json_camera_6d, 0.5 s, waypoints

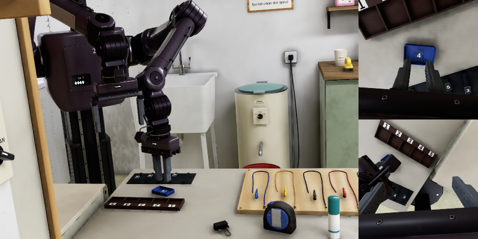R -162 12 1308, 8 97 24, -93 16 -33, 110. L -47 167 1406, 8 97 23, -78 -9 62, 23. Camera 542, -8 -97 -24
{"right": {"position": [-0.162, 0.012, 1.308], "rotation": [0.362, 0.195, -0.912, -0.929, 0.159, -0.335], "gripper": 0.110}, "left": {"position": [-0.047, 0.167, 1.406], "rotation": [-0.619, 0.232, -0.751, -0.782, -0.086, 0.618], "gripper": 0.023}}

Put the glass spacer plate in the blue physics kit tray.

{"right": {"position": [-0.161, 0.012, 1.308], "rotation": [0.362, 0.194, -0.912, -0.929, 0.159, -0.335], "gripper": 0.110}, "left": {"position": [-0.017, 0.115, 1.419], "rotation": [-0.619, 0.234, -0.750, -0.782, -0.088, 0.617], "gripper": 0.023}}
